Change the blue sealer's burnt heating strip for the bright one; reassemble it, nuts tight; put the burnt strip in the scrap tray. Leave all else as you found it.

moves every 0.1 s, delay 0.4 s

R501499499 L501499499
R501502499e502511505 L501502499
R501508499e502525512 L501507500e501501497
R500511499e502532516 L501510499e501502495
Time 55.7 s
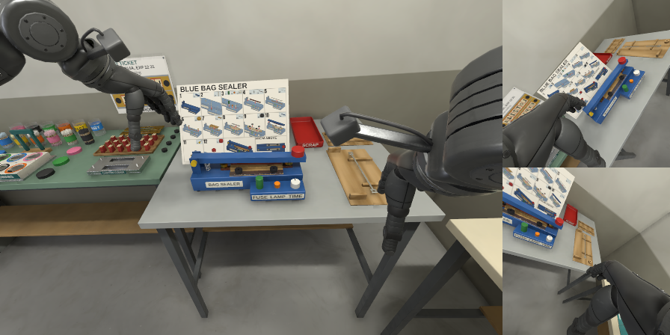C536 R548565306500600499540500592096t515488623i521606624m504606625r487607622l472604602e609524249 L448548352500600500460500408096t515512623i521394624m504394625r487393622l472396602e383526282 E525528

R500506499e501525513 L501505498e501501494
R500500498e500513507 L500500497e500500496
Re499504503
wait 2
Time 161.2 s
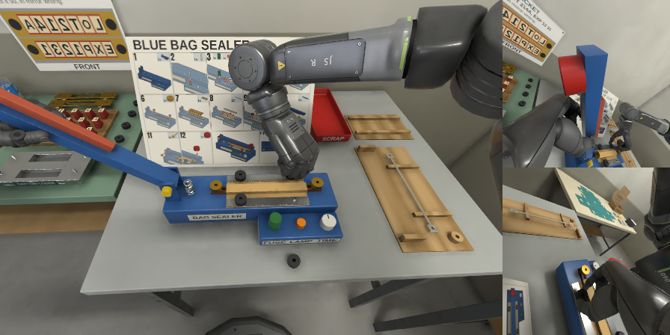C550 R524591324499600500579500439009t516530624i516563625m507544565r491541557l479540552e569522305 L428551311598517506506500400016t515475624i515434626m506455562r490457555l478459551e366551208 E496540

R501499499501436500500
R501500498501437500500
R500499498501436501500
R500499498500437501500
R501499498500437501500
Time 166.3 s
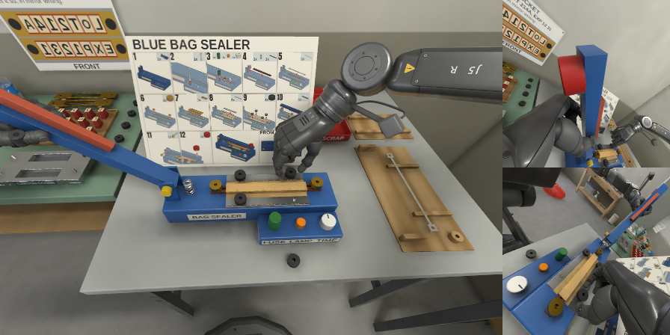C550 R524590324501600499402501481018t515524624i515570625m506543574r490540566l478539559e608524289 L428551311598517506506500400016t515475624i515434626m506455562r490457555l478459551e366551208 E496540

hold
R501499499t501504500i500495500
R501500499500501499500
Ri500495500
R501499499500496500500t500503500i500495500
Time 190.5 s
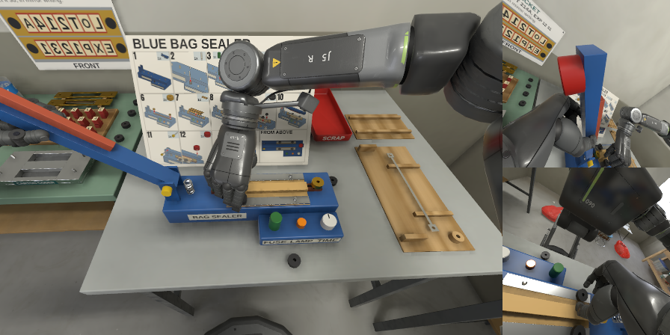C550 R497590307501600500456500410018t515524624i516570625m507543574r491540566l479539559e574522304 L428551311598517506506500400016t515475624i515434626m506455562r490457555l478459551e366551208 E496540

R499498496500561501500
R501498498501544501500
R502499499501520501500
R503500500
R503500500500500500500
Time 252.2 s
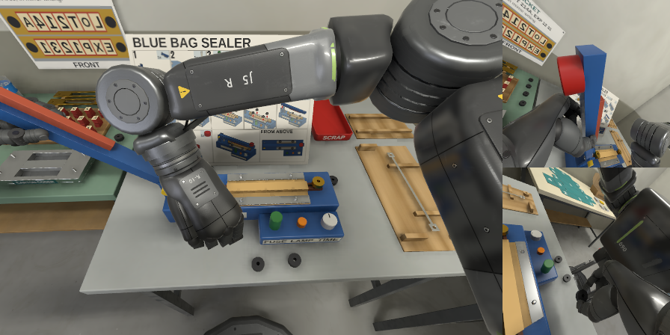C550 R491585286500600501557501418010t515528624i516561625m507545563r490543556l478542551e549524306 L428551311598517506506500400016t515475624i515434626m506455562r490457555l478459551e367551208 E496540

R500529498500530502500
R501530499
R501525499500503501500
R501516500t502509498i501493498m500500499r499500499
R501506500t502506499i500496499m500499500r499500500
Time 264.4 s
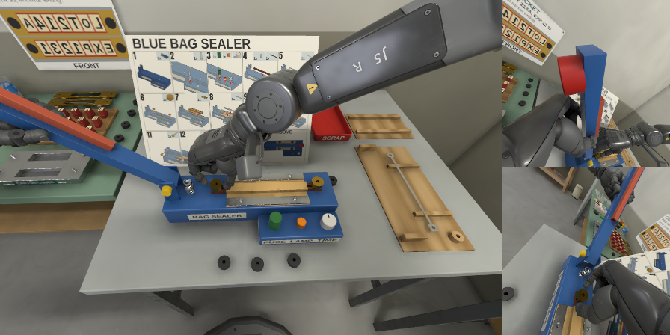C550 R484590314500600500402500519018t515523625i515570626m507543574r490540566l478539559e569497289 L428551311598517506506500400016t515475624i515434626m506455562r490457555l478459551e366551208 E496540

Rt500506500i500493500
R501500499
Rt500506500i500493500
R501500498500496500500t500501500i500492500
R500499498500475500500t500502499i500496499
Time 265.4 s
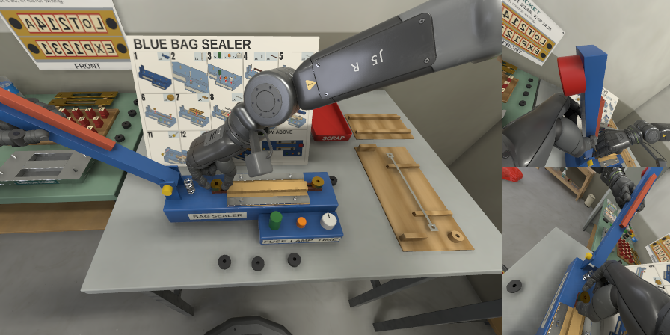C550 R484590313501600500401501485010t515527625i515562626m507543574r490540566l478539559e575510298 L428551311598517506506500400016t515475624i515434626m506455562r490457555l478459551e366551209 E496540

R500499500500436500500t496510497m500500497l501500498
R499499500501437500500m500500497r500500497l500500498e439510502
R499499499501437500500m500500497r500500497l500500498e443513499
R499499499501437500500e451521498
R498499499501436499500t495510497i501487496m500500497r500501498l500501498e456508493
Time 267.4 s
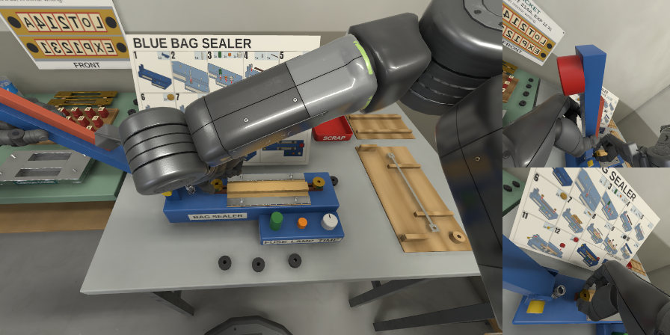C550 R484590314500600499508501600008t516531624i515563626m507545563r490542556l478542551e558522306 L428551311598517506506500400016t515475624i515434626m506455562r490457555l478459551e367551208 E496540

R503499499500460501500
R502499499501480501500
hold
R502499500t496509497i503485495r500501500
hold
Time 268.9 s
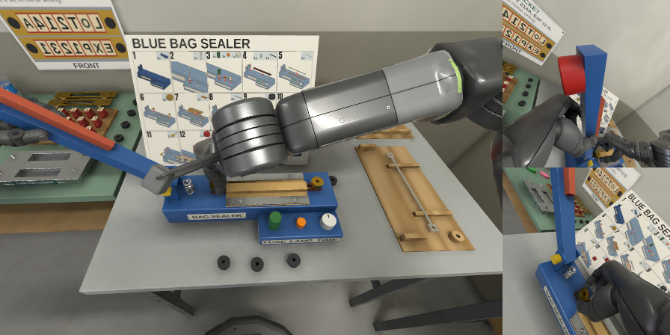C550 R484589314500600499456501590013t515528624i515567626m507545563r490542556l478542551e575527306 L428551311598517506506500400016t515475624i515434626m506455562r490457555l478459551e366551208 E496540

R501499499500563499500i500499500m499501505l500500503e454505495
R501500499500563500500m500500502r500501503l500500502
R501499499500562500500m500501502r500500502e468511496
R502499499500561500500e476505495
R502499499500562500500l500500501e482501495
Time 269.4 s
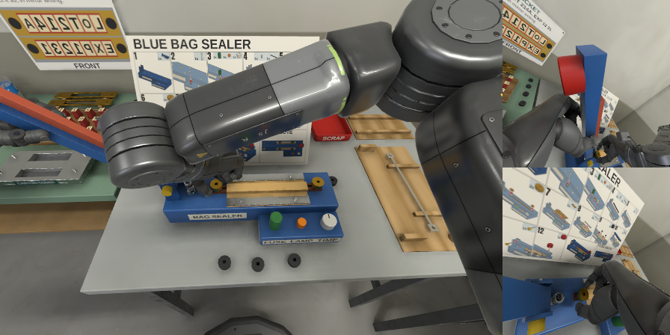C550 R484589314500600499570501571018t515524624i515571625m506543572r490540564l478540557e543524305 L428551311598517506506500400016t515475624i515434626m506455562r490457555l478459551e367551208 E496540

R501499499500562500500
R501498499500561500500l501499501
R502499499500563500500
R502499499500562501500
R501499499500562501500
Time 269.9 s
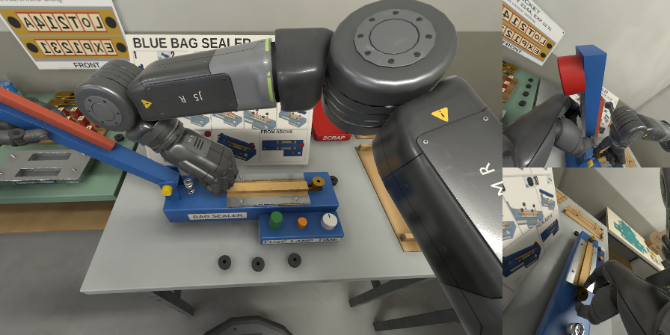C550 R484589314500600500598500479018t515524624i515570625m506544574r490540566l478540559e533527303 L428551311598517506506500400016t515475624i515434626m506455562r490457555l478459551e367551208 E496540

R501499499500562501500
R502499499500562501500e549492504
R502499499500562501500
R501498498500563501500
R501499498500563501500
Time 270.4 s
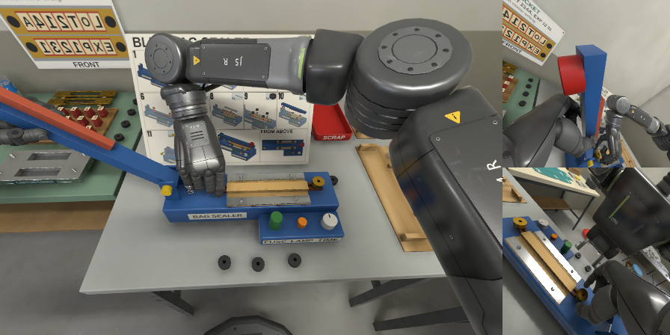C550 R484589313500600500523500403018t515524624i515570625m506544574r490540566l479539559e542531307 L428551311598517506506500400016t515475624i515434626m506455562r490457555l478459551e367551208 E496540

R501498498500562501500
R501498498501562501500e526451473
R500498497501561501500
R500498497501555501500
R501498498501534501500
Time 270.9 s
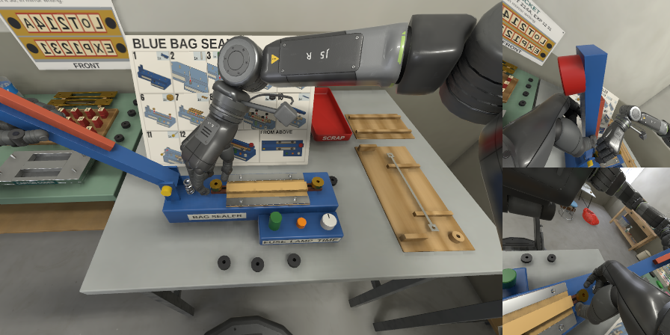C550 R484589314501600500422501437018t515524624i515570625m506544574r490540566l479539559e568525306 L428551311598517506506500400016t515475624i515434626m506455562r490457555l478459551e366551208 E496540

R502499499501514501500
R503500500
hold
hold
hold
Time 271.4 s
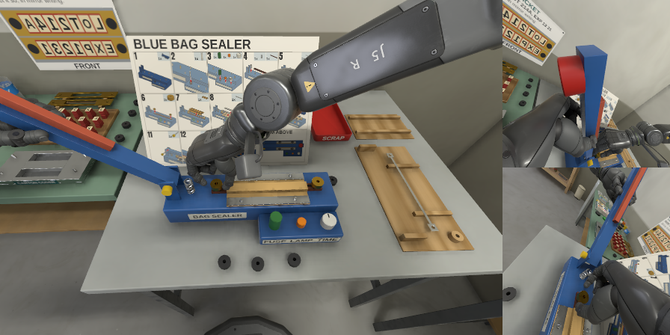C550 R484589314500600500402500519018t515524624i515570625m506544574r490540566l479539559e568497290 L428551311598517506506500400016t515475624i515434626m506455562r490457555l478459551e367551209 E496540

hold
hold
R501499499
hold
hold
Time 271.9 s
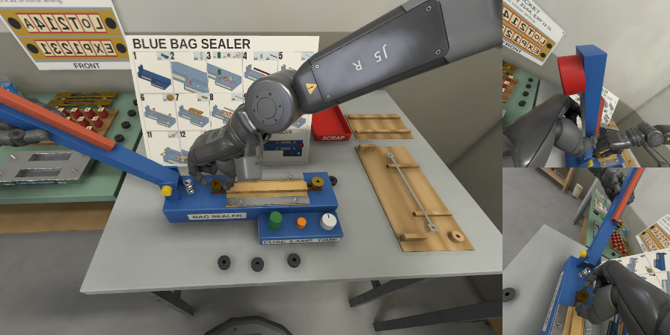C550 R484589314500600500402500519018t515524624i515570625m506544574r490540566l479539559e568496289 L428551311598517506506500400016t515475624i515434626m506455562r490457555l478459551e366551208 E496540

R501499500
hold
hold
hold
R502500500t500503500i500497500
R502500501t500505500i500496500
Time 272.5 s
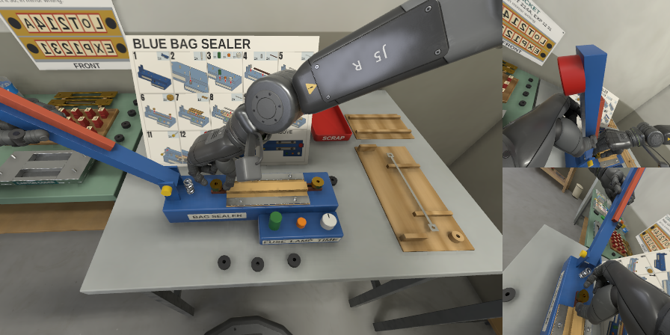C550 R484589314500600500402500519018t515524624i515570625m506544574r490540566l479539559e568496289 L428551311598517506506500400016t515475624i515434626m506455562r490457555l478459551e366551208 E496540

Rt500505500i500496500
R501499499500496500500t500505500i500496500
R500500498500475500500t500504500i500496500
R501500499500452500500t500499500i500496500
R503500502500440500500i500495500
R502499502500437500500t500503499i500499500
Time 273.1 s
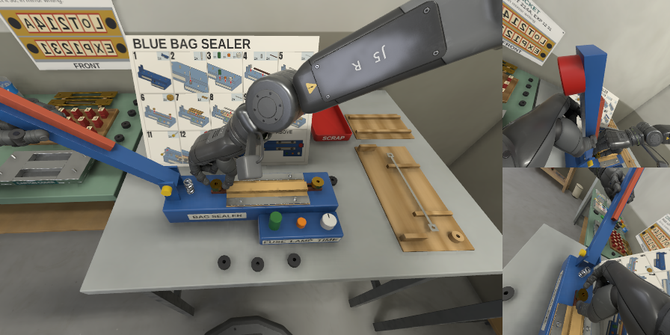C550 R484590315500600500402500519013t515528624i515567625m506544574r490540566l479539559e568496289 L428551311598517506506500400016t515475624i515434626m506455562r490457555l478459551e366551208 E496540

R501499500500437500500t500508498i501493498m500500499r500500499l500500499
R501499498500437500500t501512497i502488496m500500497r500500497l500500497e450527515
R502499498500438500500t501512497i502487496
R502499499500437500500m500500497r500500497l501500497
R503499499500437499500m500500497r500500497l501501498e445516499
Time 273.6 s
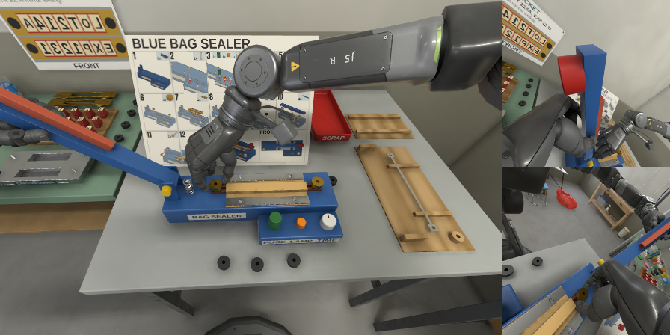C550 R484590314500600500424500435011t515529624i515565626m506544574r490540566l479539559e568527306 L428551311598517506506500400016t515475624i515434626m506455562r490457555l478459551e366551208 E496540

R503499499501437499500m500500497l501501498e451520498
R503499499501437499500m500500497r500500497l500500498e459506493
R503499500501437499500e466482487
R502498500501437499500m500500497r500501497l500500498e473471485
R503499500500438499500
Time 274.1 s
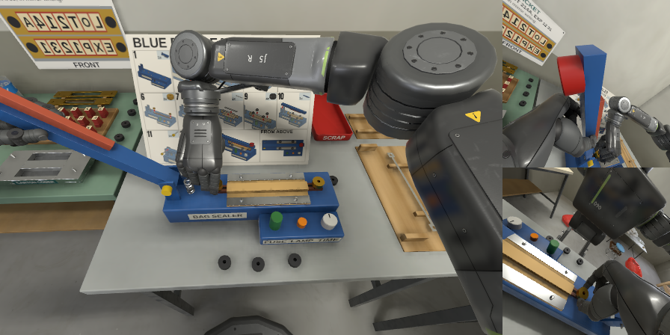C550 R484590314499600500526500403008t515531624i515565626m506544570r491540561l479540555e543536308 L428551311598517506506500400016t515475624i515434626m506455562r490457555l478459551e367551208 E496540

R503499501500438499500
R503499501501437500500m500500497r499501499l500501499e510496502
R502499501501437500500
R502499501501438501500
R501499501501438501500t504511497i502489497m500501499r500501499l500501499
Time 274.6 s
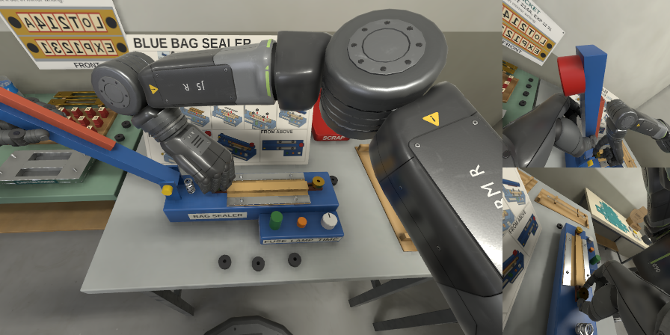C550 R485590314500600499598500481008t514531624i515564625m506544566r491541558l479540553e533527303 L428551311598517506506500400016t515475624i515434626m506455562r490457555l478459551e367551209 E496540

R501499500501438500500e537482500
R501499500500438500500
R501499500500436500500e555501504
R501499500500437501500
R501499499500438501500
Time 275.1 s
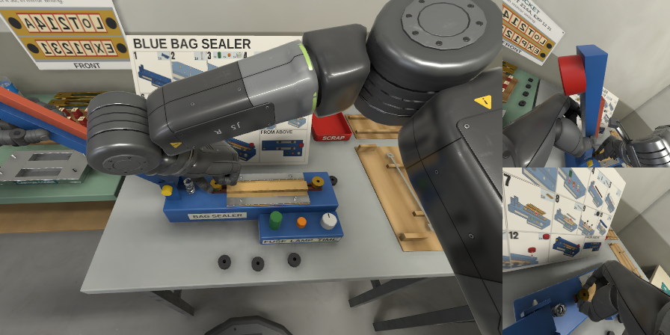C550 R485590315500600500568500573009t514530624i515563625m507544563r490541557l478541552e543524305 L428551312598517506506500400016t515475624i515434626m506455562r490457555l478459551e367551209 E496540

R501499499500442501500
R501499498500447501500i501492498r500501499
R500498498500460502500
R500499498499479502500t500513496i501491497
hold
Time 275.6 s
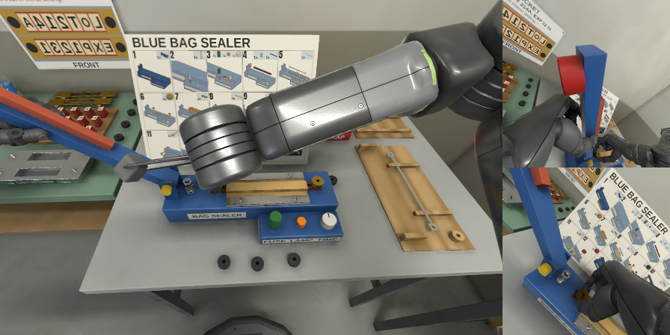C550 R484589315502600500455501589010t516529624i516562625m507545562r490542556l478542551e575526305 L428551311598517506506500400016t515475624i515434626m506455562r490457555l478459551e366551208 E496540

hold
hold
R501498498t500507499i501496499
R501497498499504501500t501500500i500501500
R501497498499521501500t500499500
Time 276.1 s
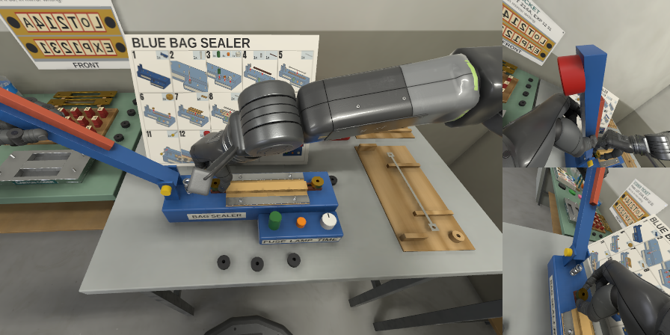C550 R484589315501600501420500559010t517529624i515563625m507545562r490543556l478542551e583530305 L428551311598517506506500400016t515475624i515434626m506455562r490457555l478459551e366551208 E496540

R500498498500539500500t500498500i500501500
R500499498500552500500t500498500i500502500
R500499499500559500500t500497500i500503500
R501499499500562500500t501497500i500503500
R502499499500564500500t500498500i500503500m500499502r500499501l500499501
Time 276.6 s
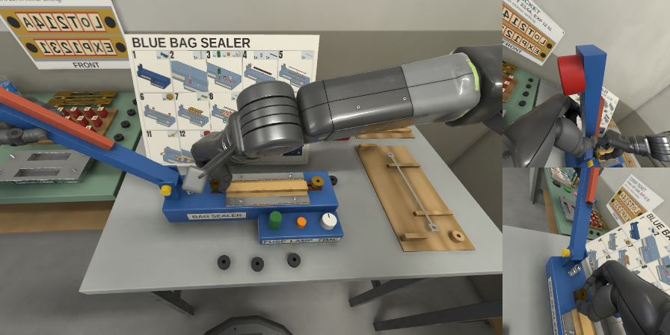C550 R484589314500600500427501569012t517528625i515564625m507545562r490543556l478542551e581529305 L428551311598517506506500400016t515475624i515434626m506455562r490457555l478459551e366551208 E496540

R502500498500564500500t499499500m500499505r500499502e442493495
R502500498500563500500m500499506r500500505l501498505
R502499499500562499500i500501500m500500506r500499504l501499504
R502500499499563499500t499500500m500500503r500499507l501498504
R501499499500562500500m500500502l500499504e471510496
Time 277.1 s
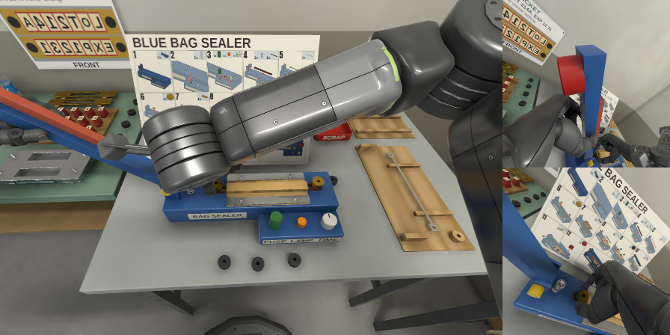C550 R484589315499600500532501595017t517524625i515568625m507545564r490542556l478541551e550523305 L428551311598517506506500400016t515475624i515434626m506455562r490457555l478459551e367551208 E496540

R501499499500562500500m500500502r500499504l500500504e478504495
R502498499500562500500e487503497
R502498499500562500500m500500502r500500501
R501499499500562500500m500500502e508517507
R501500499500562501500
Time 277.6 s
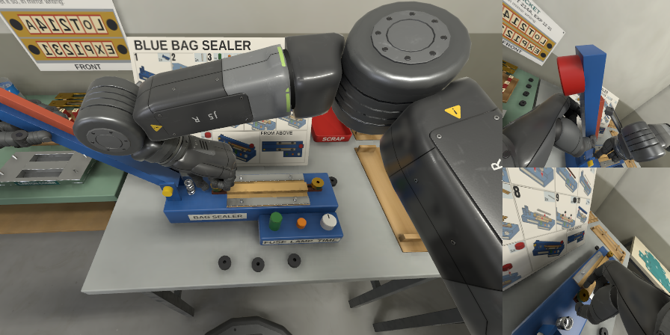C550 R485590315500600500597500523018t515524625i515570625m507544570r490541564l479539557e536527304 L428552312598517506506500400016t515475624i515434626m506455562r490457555l478459551e367551209 E496540

R502500500500562501500m500500502
R502499499500563500500
R502499498500562500500
R502498499500562501500
R501498499500562501500e554485497
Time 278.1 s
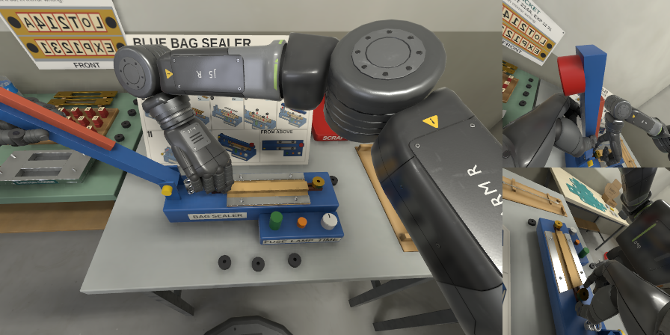C550 R484589314500600500554500416018t515524625i515570625m507544573r490540566l479539560e540532306 L428551311598517506506500400016t515475624i515434626m506455562r490457555l478459551e367551208 E496540

R501498499500563501500
R501498498501562501500
R501499498501562501500
R501499498501562501500
R500498497501562501500e489425458
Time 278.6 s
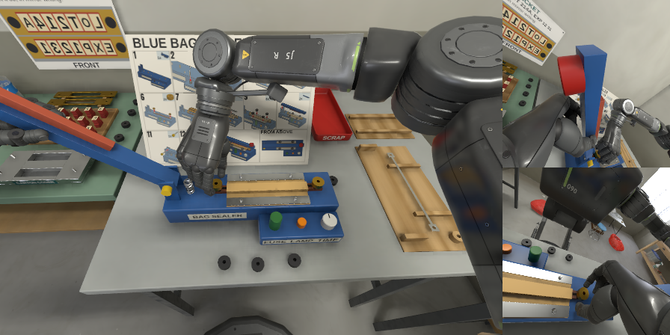C550 R484590315501600500448500415018t515524625i515570625m507544574r490540566l479539560e566527307 L428551311598517506506500400016t515475624i515434626m506455562r490457555l478459551e366551208 E496540

R501498497501546502500
R502498498501523501500
hold
hold
hold
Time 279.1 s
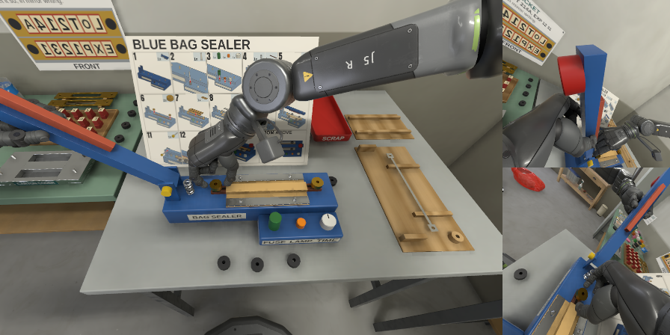C550 R484590314501600499400501498018t515524625i515570625m507544574r490540566l479539560e573506296 L428551311598517506506500400016t515475624i515434626m506455562r490457555l478459551e366551208 E496540

hold
hold
R500498498
hold
hold
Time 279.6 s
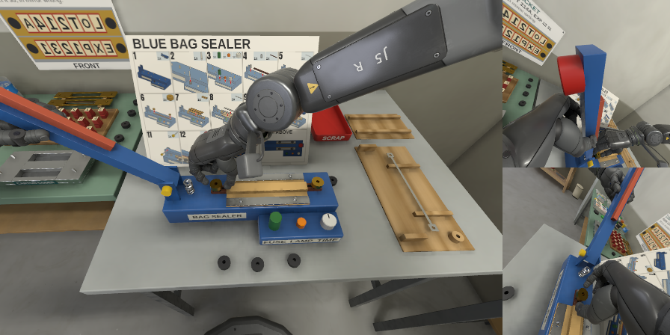C550 R484589315500600499402500519018t515524625i515570625m507544574r490540566l479539560e569497290 L428551311598517506506500400016t515475624i515434626m506455562r490457555l478459551e366551208 E496540

Rt500501500
Rt500506500i500496500
R501500499
Rt500505500i500496500
R501499499500496500500t499500500i500496500
R500499498500476500500t500499500i500496500
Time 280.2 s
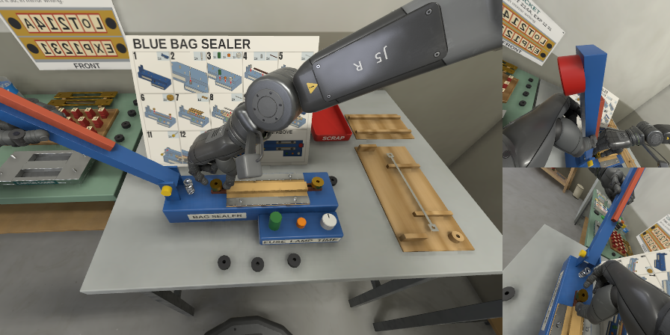C550 R484589314500600500402500518018t515524625i515570625m507544574r490540566l479539560e569497290 L428551311598517506506500400016t515475624i515434626m506455562r490457555l478459551e366551208 E496540

R501500500501455500500i500495500
R503500502500443500500i500495500
R503499501500438500500t500503499i500499499
R501500499500437500500t500508498i501493498m500500499r500500499l500500499
R501500498500437500500t501511497i502488496m500500497r500500497l500500497
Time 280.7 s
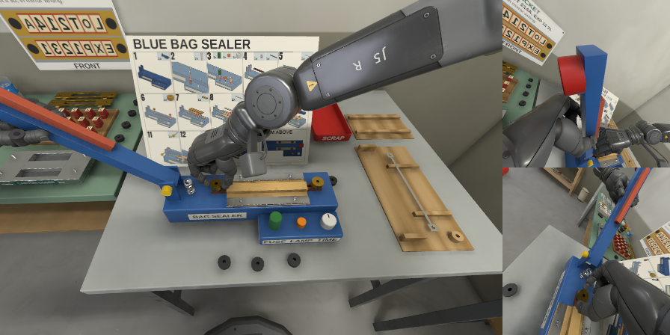C550 R484589314501600500400501496012t515526625i516563625m507544574r490540566l479539560e576510299 L428551312598517506506500400016t515475624i515434626m506455562r490457555l478459551e367551209 E496540

R502499498500438500500l501500497
R502499499500438499500t500510498i502488497m500500497r500500497
R503499499500437499500t500506499i501492498m500500497r500500497l501501498
R503499499500437499500t500503499i501494498m500500497l500500498e450510495
R502499499501437499500t500504499i501492498m500500497r500500497l500500498
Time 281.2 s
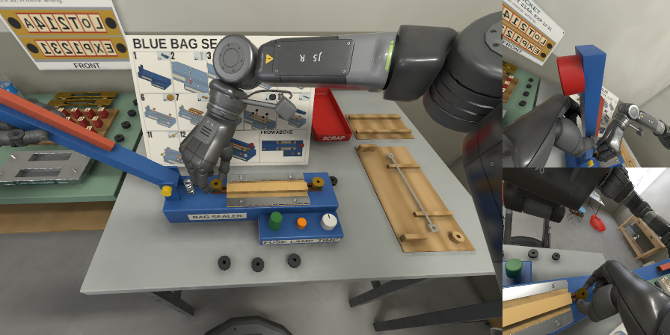C550 R484589314500600501449500414009t516530624i515564626m507544573r490540565l478539558e564530308 L428551311598517506506500400016t515475624i515434626m506455562r490457555l478459551e367551208 E496540

R502499500501437499500t501503499i501493498m500500497r499501498l500501498e465485487
R502498500501438499500t501504499e472472485
R502499500501438499500t501505499i501491498
R502499500500438500500t501507499i502490498m500500498r500501499l500500499
R502499500500438500500t501508498i502489497r500501498l500500498e509497502
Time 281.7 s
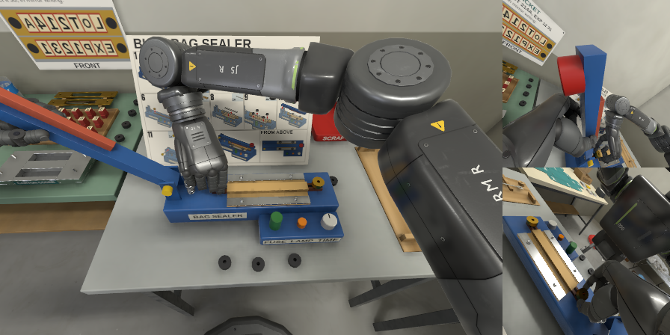C550 R484590314499600500555500416009t515530624i515564625m507544568r491540560l479540555e539535307 L428551311598517506506500400016t515475624i515434626m506455562r490457555l478459551e367551208 E496540

R501499500500438500500t501509498i502488497m500501498
R500499500501438500500t502511497i502488496m500501498r500501498l500501498
R500499500501438500500
R500499500501438500500e537484501
R500499499500438500500
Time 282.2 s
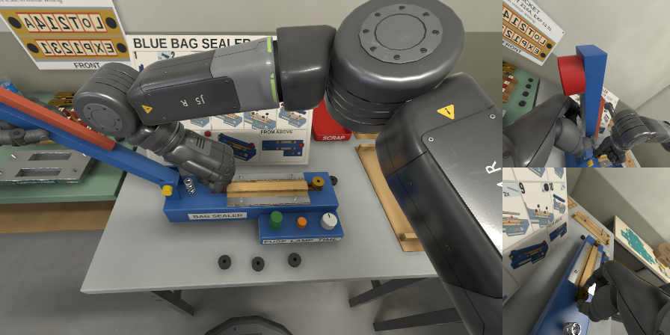C550 R485589314500600499597500524009t515530624i515563626m507544565r490542558l478541552e537526304 L428551312598517506506500400016t515475624i515434626m506455562r490457555l478459551e367551209 E496540

R501499499500438500500e554502505
R501499499500438501500t502509498i501490498
R500499499500438501500t502505499i501494499
R500498499500441500500m499500501r500500501l501499501
R500499498501447500500t501505499i501495498m499499502r500500502l501499502
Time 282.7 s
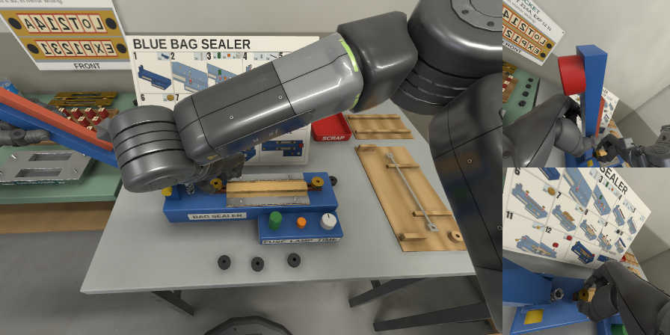C550 R484590314500600500531500595009t514530624i515563625m507545563r490543556l478542551e552521305 L428551312598517506506500400016t515475624i515434626m506455562r490457555l478459551e366551209 E496540

R500499499501459501500m500499503
R500499499500478501500r500499502l500500502
hold
hold
hold
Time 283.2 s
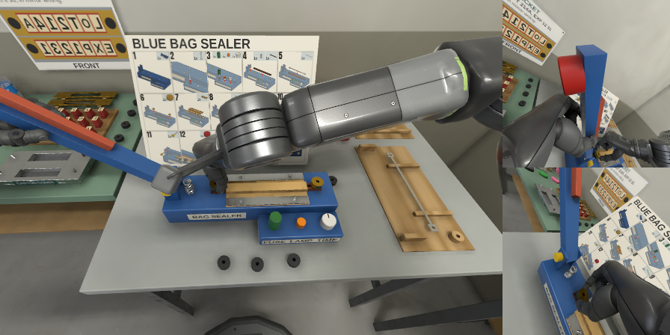C550 R484589314501600500427500569010t516529624i515564625m506544564r490542558l479541552e582529305 L428551311598517506506500400016t515475624i515434626m506455562r490457555l478459551e366551208 E496540

R501498499t500504499i500497499
R501498499500503500500t500501500i500499500
R501498498500521500500t500499500i500501500
R501498498500540500500t500498500i500502500
R501498499500552500500t500497500i500502500
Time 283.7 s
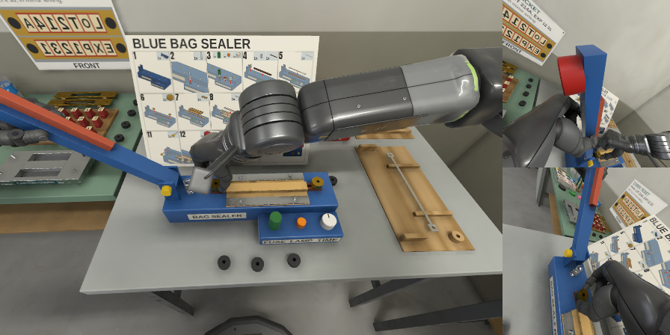C550 R484589314500600500420500560010t516529624i515563625m507544566r490541559l478541554e583530305 L428551311598517506506500400016t515475624i515434626m506455562r490457555l478459551e366551208 E496540

R501499500500558500500t500497500i500502500
R501499500501562499500t500497500i500503500
R501499500501563499500
R501499499500563499500m500500502r500500502l500499502e441492495
R502499499500563499500i500501500m500500506r500500503l500499504
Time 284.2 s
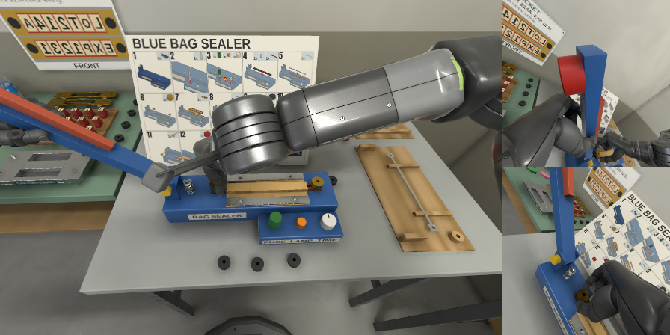C550 R484589314500600499465501594014t516526625i515567625m507544566r490541559l478541554e568525306 L428551311598517506506500400016t515475624i515434626m506455562r490457555l478459551e366551208 E496540

R502498499500563499500r500500504
R502500499500563500500m499500502l501499503
R501499500500562500500m499500502r500500502l501499502e472510496
R501499500500562500500r500500502e478502494
R501499499500561500500m500500502l500500501
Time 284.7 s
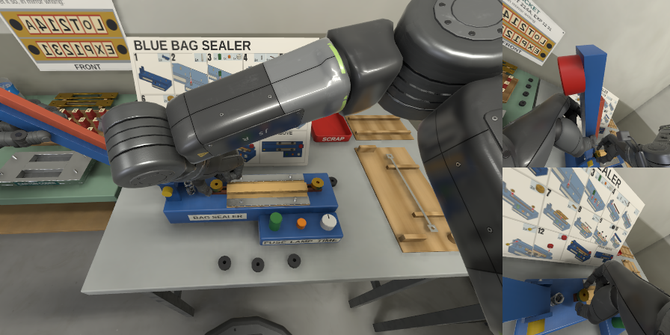C550 R484590315500600500561500579017t515524625i515569625m507544568r490541561l478540556e545523305 L428552312598517506506500400016t515475624i515434626m506455562r490457555l478459551e367551209 E496540

R502498499500562500500m500500502r500499501
R502499499500562500500r500499501
R502499499500562500500
R502500499500562501500
R502499499500562501500
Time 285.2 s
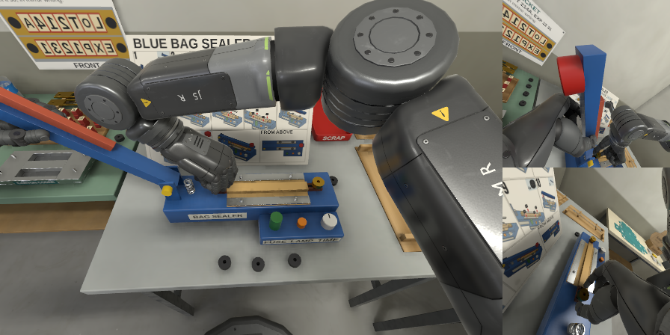C550 R484589314500600500595500468018t515524625i515570625m506544573r490541565l479539559e533529304 L428551311598517506506500400016t515475624i515434626m506455562r490457555l478459551e367551208 E496540

R502499499500563501500
R501499499500562500500
R501498499500563501500
R501498498500562501500e554479491
R501498498501563501500
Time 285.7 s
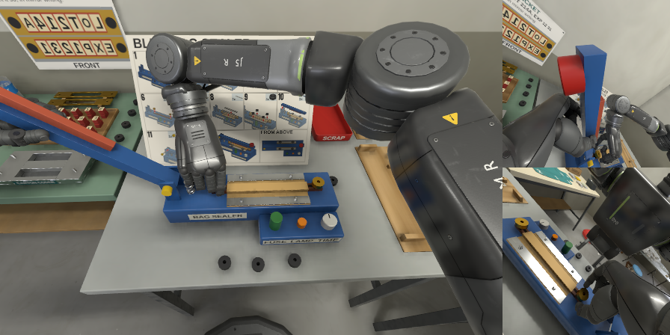C550 R485589314500600500524500403018t515524625i515570625m506543574r490540566l478539559e545532307 L428551311598517506506500400016t515475624i515434626m506455562r490457555l478459551e367551208 E496540

R501499498501562501500
R501498497501561501500
R500498497501562501500
R501498497501546502500
R502498498501522502500
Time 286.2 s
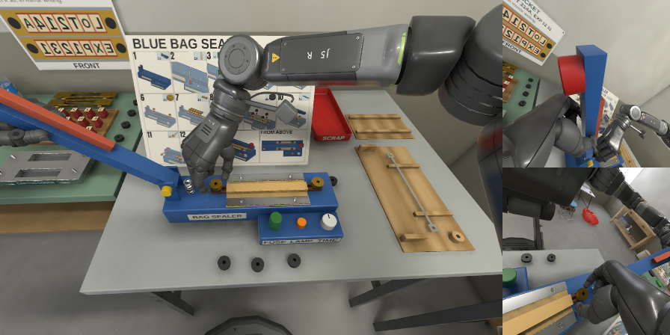C550 R484589314502600500422501437018t515524625i515570625m506543574r490540566l478539559e571523305 L428551311598517506506500400016t515475624i515434626m506455562r490457555l478459551e366551208 E496540

hold
hold
hold
hold
R500499498t500504500i500497500
